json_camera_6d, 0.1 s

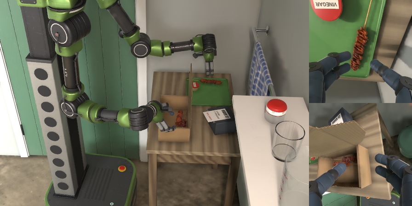R 72 75 1809, 58 35 73, -4 92 -40, 50, tips 0 -34 146, 12 33 147, -12 33 147. L 304 -175 2305, 12 78 62, 3 -63 78, 33, tips 0 25 146, 12 -24 146, -12 -24 147. Base. Camera 1357, 0 -79 -61
{"right": {"position": [0.072, 0.075, 1.809], "rotation": [0.811, -0.206, -0.548, -0.040, 0.915, -0.401], "gripper": 0.050, "thumb": [0.000, -0.034, 0.146], "index": [0.012, 0.033, 0.147], "middle": [-0.012, 0.033, 0.147]}, "left": {"position": [0.304, -0.175, 2.305], "rotation": [-0.992, 0.078, 0.101, 0.031, -0.626, 0.779], "gripper": 0.033, "thumb": [0.000, 0.025, 0.146], "index": [0.012, -0.024, 0.146], "middle": [-0.012, -0.024, 0.147]}, "base": [0.000, 0.000, 0.000]}

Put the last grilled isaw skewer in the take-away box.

{"right": {"position": [0.072, 0.075, 1.809], "rotation": [0.810, -0.206, -0.548, -0.039, 0.915, -0.402], "gripper": 0.050, "thumb": [0.000, -0.034, 0.146], "index": [0.012, 0.033, 0.146], "middle": [-0.012, 0.033, 0.146]}, "left": {"position": [0.313, -0.158, 2.317], "rotation": [-0.997, 0.006, 0.079, 0.058, -0.630, 0.775], "gripper": 0.032, "thumb": [0.000, 0.025, 0.145], "index": [0.012, -0.024, 0.146], "middle": [-0.012, -0.024, 0.147]}, "base": [0.000, 0.000, 0.000]}
